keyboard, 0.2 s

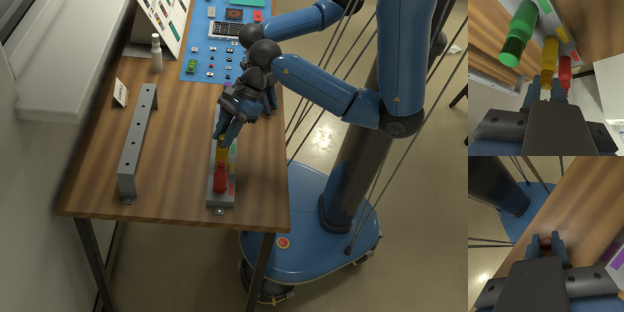R 180 865 991, 34 87 -36, -73 0 -68, 21. L 33 749 736, -37 87 -34, 68 0 -74, 21. Base. Camera 891, 6 74 67, 100 -8 0

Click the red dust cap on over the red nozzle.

R> x21 L> d1 f4 x21
